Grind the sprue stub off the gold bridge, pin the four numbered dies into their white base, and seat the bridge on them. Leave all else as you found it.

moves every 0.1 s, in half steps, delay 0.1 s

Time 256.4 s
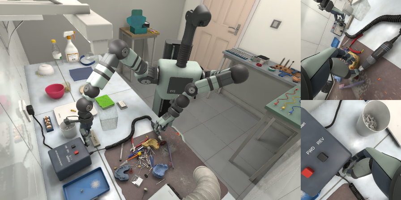C539 R441670368533570437456571555010t512523604i513554605m506537557r492534551e471573430 L534665392505599489590500544024t512479605i520442605m505442605r492466555e613581416

Rt502513496i502486495m500500497r500501498
Rr500501498
Rr500501498
R500496500502500501500m500501499
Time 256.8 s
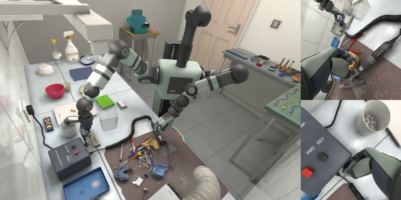C539 R441671368533570437456571555009t512523604i513554605m506537554r492535548e471573430 L534665392505599489590500544024t512479605i520442605m505442605r492466555e613581416

R501494498512500511500
R504492498522500520500
R505492496529500525500r500501499
R505494496531500526500
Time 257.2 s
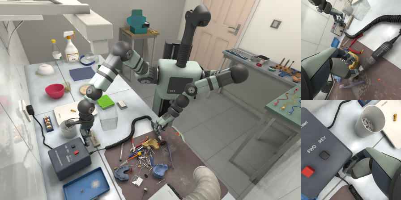C539 R441670368527579445450560562009t512524604i513555605m506538553r492535547e476573426 L533665392505599489590500544024t512479605i520442605m505442605r492466555e613581416

R505494496531500526500
R505494496531500526500
R505494496531500526500
R507494497531500526500
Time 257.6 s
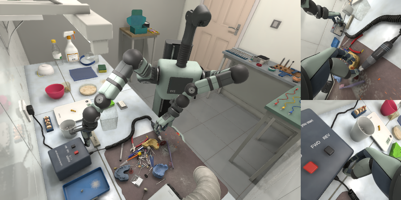C539 R441670368512593464441536573009t512524604i512555605m506538553r491536547e489576416 L533665392505599489590500544024t512479605i520442605m505442605r492466555e613581416

R507496497531500526500
R505496496531500526500
R505496496531500526500
R505496496531500526500
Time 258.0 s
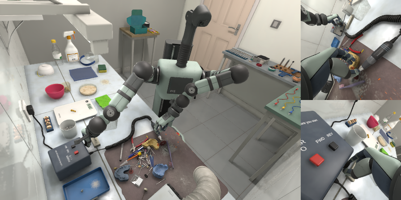C539 R441670368494599485437508577009t512525604i513555605m506538553r491536547e501585407 L534665392505599489590500544024t512479605i520442605m505442605r492466555e613581416

R508498496531500526500
R508498496531500526500
R508498496531500526500
R508498496529500525500
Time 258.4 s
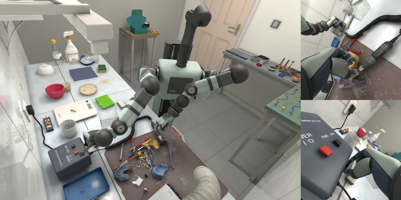C539 R441670368477597507439480576009t512525604i512555605m506538553r491536547e511599400 L533665392505599489590500544024t512479605i520442605m505442605r492466555e613581416

R507498497519500515500
hold
Rt502510497
hold
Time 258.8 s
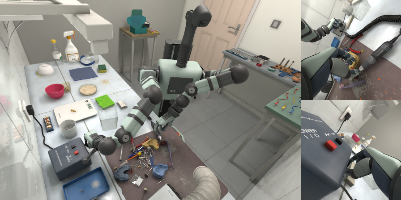C539 R441670367468593518441466573008t512525604i512555605m506538553r491536547e515609397 L533665392505599489590500544024t512479605i520442605m505442605r492466555e613581416

Rt502508498i502488497
Rt501503499i501496499
Rt500499500i500501500
hold
Rt500499500
Rt500499500i500500499
Rt500497500i500502500
Rt500493501i500506500m500499503r500499502
Ri500507500m500500505r500499504
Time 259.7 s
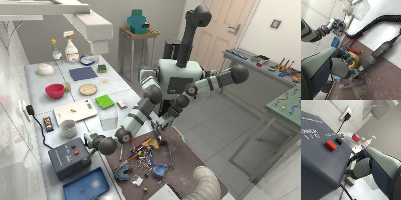C539 R441670367468593517441466573013t512522604i512559605m506538553r491536547e515609397 L534665392505599489590500544024t512479605i520442605m505442605r492466555e613581416

Rt500494501i500504500m500500505r500500505
Rm500500505r500499505
Rm500499504r500499504
Rm500499503r500499504
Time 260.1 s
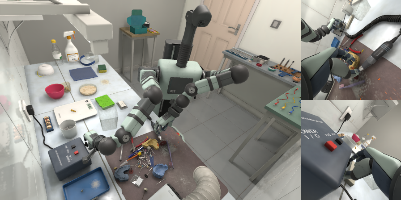C539 R441670367468593517441466573022t512516605i512564605m506537559r492535552e515609397 L534665392505599489590500544024t512479605i520442605m505442605r492466555e613581416

R502496501m500500502
R503492502498500499500
R502484504488500492500
R501480506476500481500
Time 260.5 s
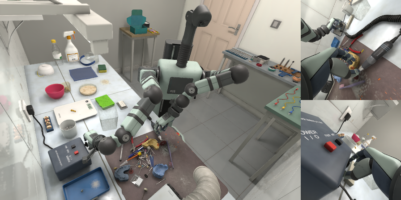C539 R442669367469594517441467574022t512515605i512564605m506537562r492534555e515609398 L533665392505599489590500544024t512479605i520442605m505442605r492466555e613581416

R499480509470500477500
R496486512469500474500
R495488511469500474500
R495490511468500476500
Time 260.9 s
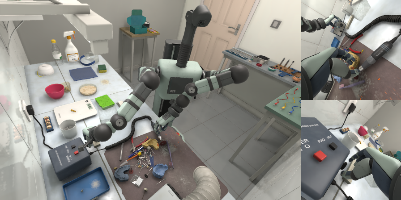C539 R441666368485599496437494578022t512515605i512564605m506537562r492534555e510593402 L534665392505599489590500544024t512479605i520442605m505442605r492466555e613581416

R495492511470500477500e454442539
R494492513471500475500e453448540
R494494513469500474500
R494498513468500476500
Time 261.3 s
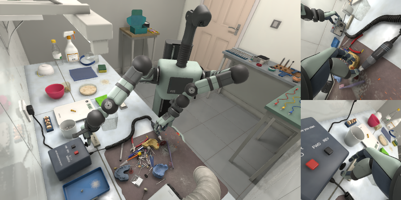C539 R441665369503597475439522576022t512515605i512564605m506537562r492534555e500580411 L534665392505599489590500544024t512479605i520442605m505442605r492466555e613581416

R494502513470500477500
R492502512471500475500
R492504512469500474500
R492504512468500476500
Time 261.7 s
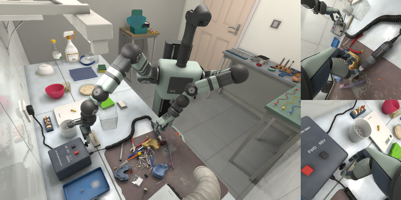C539 R440666370519587454445548568022t512515605i512564605m506537562r492534555e487572421 L534665392505599489590500544024t512479605i520442605m505442605r492466555e613581416

R495506511470500477500
R496504509471500478500
R498502506481500485500
hold
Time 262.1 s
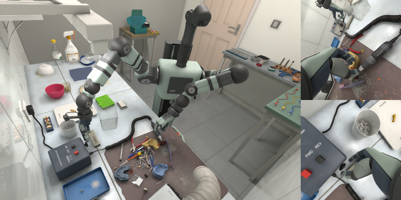C539 R439667371532571437455570556022t512515605i512564605m506537562r492534555e473570432 L533665392505599489590500544024t512479605i520442605m505442605r492466555e613581416

hold
R503498502
R503500502
R504506498
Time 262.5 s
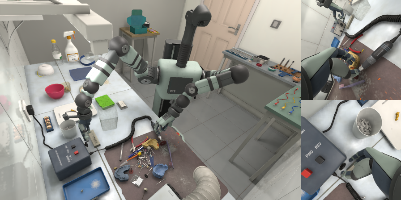C539 R439667371533570437456571555022t512515605i512564605m506537562r492534555e471570434 L534665392505599489590500544024t512479605i520442605m505442605r492466555e613581416

R507512490
R509514487
R509514487
R507508493
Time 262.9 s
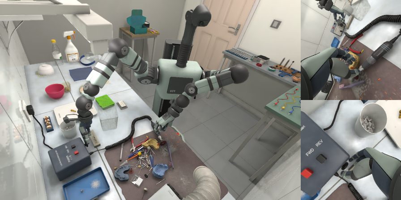C539 R440669369533570437456571555022t512515605i512564605m506537562r492534555e471572432 L533665392505599489590500544024t512479605i520442605m505442605r492466555e613581416

hold
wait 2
Rt500503500i500498500
Rt500506500i500495500
hold
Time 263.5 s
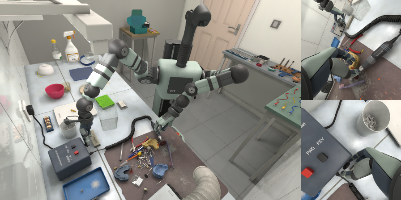C539 R441670368533570437456571555021t512516605i512563605m506537562r492534555e471573431 L534665392505599489590500544024t512479605i520442605m505442605r492466555e613581416

Rt500506500i500495500
Rt500505500i500495500
Rt500505500i500495500
Rt500500499i500495500
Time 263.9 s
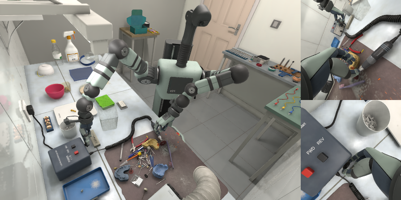C539 R441670368533570437456571555012t512522605i512557605m506537562r492534555e471573431 L534665392505599489590500544024t512479605i520442605m505442605r492466555e613581416

Rt500503499i500499500
Rt501508498i501494498r500500499
R502498501t502514497i502489497m500500497r500500497
Rt502517495i502486495
Ri502487496
Ri502487496m500500497r500500498
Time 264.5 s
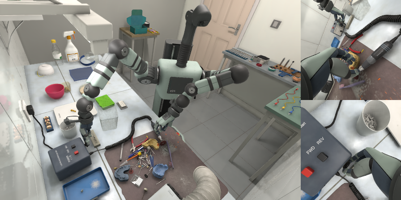C539 R441670368533570437456571555009t512524604i513555605m506537560r492534553e471573431 L534665392505599489590500544024t512479605i520442605m505442605r492466555e613581416

Rr500500498
Rm500500497r500500498
Rm500500497r500500498
hold
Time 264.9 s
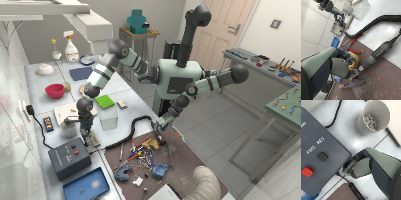C539 R441670368533570437456571555009t512525604i513555605m506537557r492534551e471573431 L534665392505599489590500544024t512479605i520442605m505442605r492466555e613581416

Rm500500498r500501498
hold
R499498502502502501500m500501498r500501498
R500496500512502511500
R501494498522500520500
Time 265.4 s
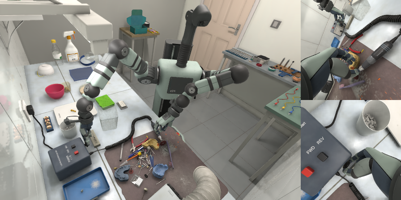C539 R441670368533570437456571555009t512525604i513554605m506537554r492535548e471573430 L534665392505599489590500544024t512479605i520442605m505442605r492466555e613581416

R504494498529500525500
R505494496531500526500
R504496498531500526500
R504496498531500526500
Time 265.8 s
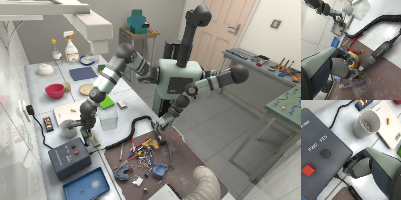C539 R441670368521585451446552567009t512525604i513555605m506538553r492535548e482574422 L534665392505599489590500544024t512479605i520442605m505442605r492466555e613581416

R505496496531500526500
R505496496532500524500
R505496496532500524500
R505498496531500526500t503514496r500501499
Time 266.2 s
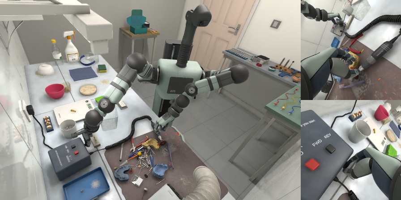C539 R441670368505596472440526575009t512525604i513555605m506538553r492535548e495580412 L534665392505599489590500544024t512479605i520442605m505442605r492466555e613581416

R505498496531500526500
R505498496531500526500
R505500496531500526500
R505500496531500526500
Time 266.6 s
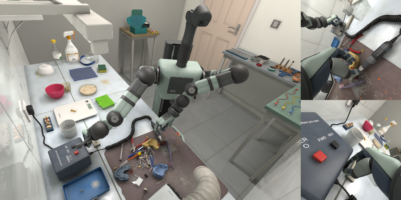C539 R441670367490599491438501578009t512525604i513555605m506538553r492536547e506591403 L534665392505599489590500544024t512479605i520442605m505442605r492466555e613581416

R505500496531500526500
R505500496529500522500
R506500499519500515500
Rt503512497i503485495
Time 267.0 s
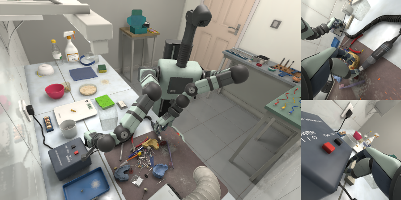C539 R441670367471595515441470575008t512526604i512555605m506538553r492536547e514607398 L534665392505599489590500544024t512479605i520442605m505442605r492466555e613581416

hold
R499498502
Rt501508498i501488497
Rt500503499i500496499
Rt500500499i500501500
Rt500499500
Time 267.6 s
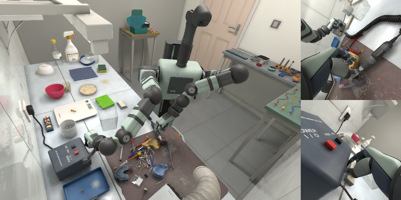C539 R442670367468593518442466573008t512526604i512556606m506538553r492536547e515610397 L534665392505599489590500544024t512479605i520442605m505442605r492466555e613581416

Ri501500500
Rt501499500i501500500
Rt501497500i500502500
Rt501491500i500506499m500499503r500499502
Rt501490500i500508499m500500505r500498505
Rt500493501i500505500r500498506
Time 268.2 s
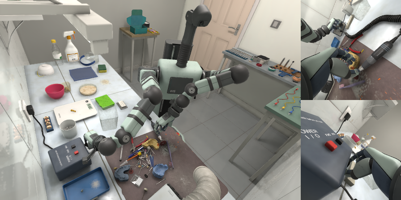C539 R441670367468593518441466573014t513522604i513560605m506538553r492536547e515610397 L534665392505599489590500544024t512479605i520442605m505442605r492466555e613581416

Rt500497500i500501500m499500505r500498505
Rm499499504r500499504
Rm500499504r500500503
R503494502
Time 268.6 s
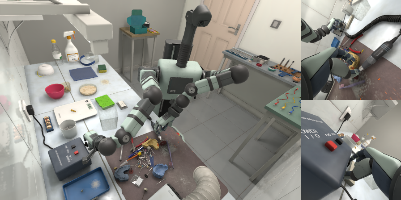C539 R441670367468593518441466573023t513515604i513564605m505537560r492533554e515610397 L534665392505599489590500544024t512479605i520442605m505442605r492466555e613581416

R503490502498500499500
R505478503487500491500m500500501
R505470503478500482500
R504474505483500486500
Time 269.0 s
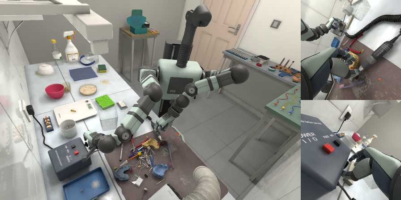C539 R442667367472595512440473575023t513515604i513564605m506536562r492534555e515606398 L534665392505599489590500544024t512479605i520442605m505442605r492466555e613581416

hold
hold
hold
hold
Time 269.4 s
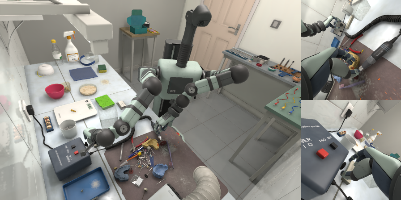C539 R442666367476597508439479576023t513515604i513564605m505536562r492534555e513599400 L534665392505599489590500544024t512479605i520442605m505442605r492466555e613581416

hold
R502496504
hold
hold
hold
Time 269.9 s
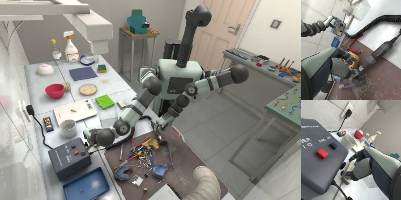C539 R442665367476597508439479576023t513515604i513564605m505536562r492534555e513599400 L534665392505599489590500544024t512479605i520442605m505442605r492466555e613581416

R503478502498498496500t500502500i500497500
R506458502497494491500t500503500
R509440497496486488500t500508499i500493499m500500498r500500498
R513438492497478486500t500501500i500499500m499500500r500500501
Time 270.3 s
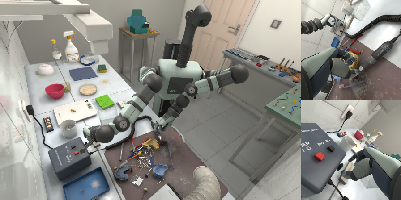C539 R443660367480598506436483575019t513517604i513561605m505536562r492534555e513596402 L533665392505599489590500544024t512479605i520442605m505442605r492466555e613581416

R519452484501466488500t500503500i500496500r500499500
R520474478503456492500t500497501i500502501m500500501r500500501
R521488473503450495500
R519490472502450494500e530488513
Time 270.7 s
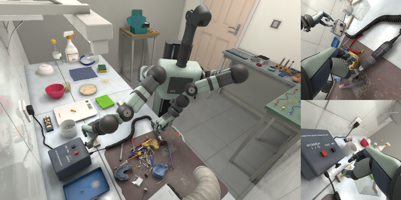C539 R447652362487599502418488555017t513519604i513560605m505536562r492534555e517588406 L534665392505599489590500544024t512479605i520442605m505442605r492466555e613581416

R521490473502450494500e527490514
R521488473502450497500
R522490471502448497500
R520490470502448497500
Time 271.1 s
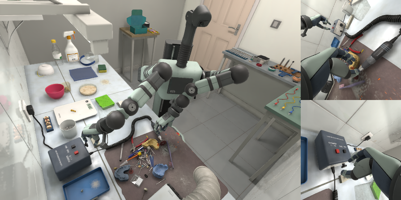C539 R451651356490599500403490522019t513517605i513561605m505536562r492534555e523585409 L534665392505599489590500544024t512479605i520442605m505442605r492466555e613581417

R519492472503450495500
R519490472502450494500
R521490473502450494500
R521490473502450497500
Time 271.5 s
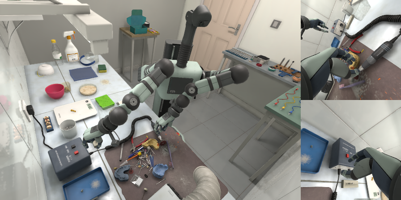C539 R455649349494600499401494485019t513517605i513561605m505536562r492534555e524582412 L534665392505599489590500544024t512479605i520442605m505442605r492466555e613581417

R519490472502450497500
R519490472503450495500
R519490472502450494500
R518490474502452494500
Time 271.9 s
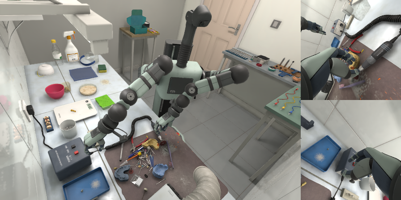C539 R459647343497600500413498451019t513517605i513561605m505536562r492534555e523579414 L534665392505599489590500544024t512479605i520442605m505442605r492466555e613581417

R515492479501460496500
R512494486501472498500
R507496493500486500500
hold
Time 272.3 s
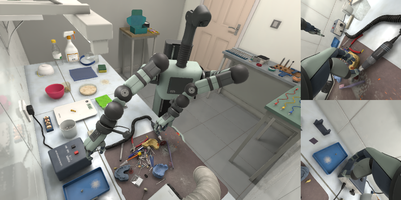C539 R462646339500600500428500430019t513517605i513561605m505536562r492534555e518577414 L533665392505599489590500544024t512479605i520442605m505442605r492466555e613581417

hold
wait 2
L503500499
L506500499 B499499499
L507498497 B497498499
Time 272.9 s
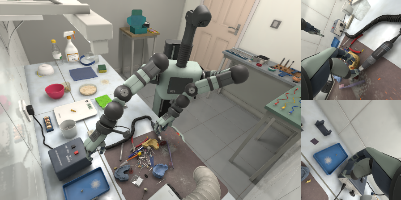C539 R462646339500600500429500430019t513517605i513561605m505536562r492534555e518577414 L534665392505599489590500544024t512479605i520442605m505442605r492466555e613581416

L509498497 B496498498
L511498495 B496497498
L512498494 B496497498
L513498492500498500500e512508494 B495496498
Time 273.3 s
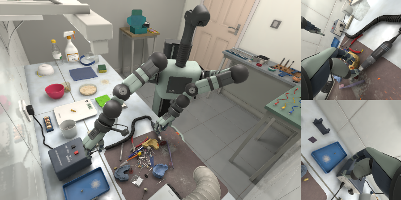C539 R460646341500600500428500430019t513517605i513561605m505536562r492534555e516577416 L534665392505599489590500544024t512479605i520442605m505442605r492466555e613581417

L514500490 B495496497
R502498504 L517498490 B494495496
L519498486500498500500 B493495496
L520498485 B492494496
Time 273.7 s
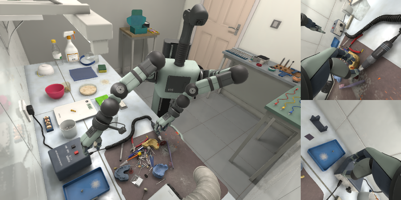C539 R456646344500600500428500431019t513517605i513561605m505536562r492534555e514576418 L534665392505599489590500544024t512479605i520442605m505442605r492466555e613582418

L520498485500498500500 B492493496
L521498483 B491493495
L522498481500498500500 B491493495
L527498482 B490493495
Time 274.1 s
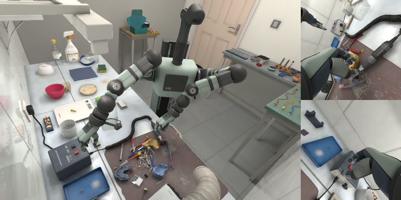C539 R452646348500600500427500432019t513517605i513561605m505536562r492534555e510576422 L534665392505599489590500544024t512479605i520442605m505442605r492466555e613583421

L528498480500498500500 B490492495
L528500480500496500500 B489491494
L529500479 B489491493
L529500479 B488491493
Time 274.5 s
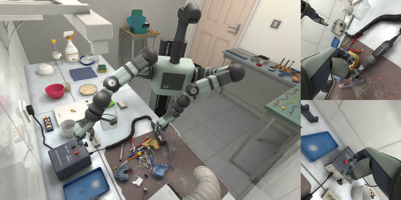C539 R446646354500600500426500433019t513517605i513561605m505536562r492534555e506576427 L534665392505599489590500544024t512479605i520442605m505442605r492466555e613583424

L530498477500498500500 B488491493
L531498476500496500500 B487490494
L531498476 B487490493
L533498474500496500500 B487490493
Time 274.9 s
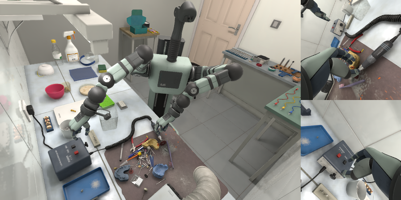C539 R439646361500600500424500435019t513517605i513561605m505536562r492534555e500576433 L534665392505599489590500544024t512479605i520442605m505442605r492466555e612584428

L534498475 B487490493
L535500473500496500500 B486489493
L535498473 B486489492
L534498475498498499500e524514500 B486489492
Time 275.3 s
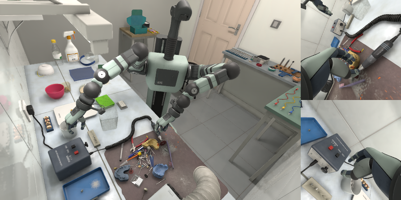C539 R432646369500600500423500436019t513517605i513561605m505536562r492534555e494576439 L534665392505599490590500544024t512479605i520442605m505442605r492466555e611585433

L535498473498496499500 B486489492
L536498472 B485489493
L536498472499496502500 B486489493
L535498473 B486489492
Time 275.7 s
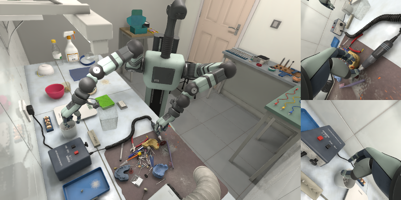C539 R424646378500600500422500438019t513517605i513561605m505536562r492534555e488577446 L534665392506599489590500544024t512479605i520442605m505442605r492466555e610587438

L536498472500498500500 B486489492
L535498471500496500500 B485489492
L535498473 B485488492
L534500475500496500500 B486489492
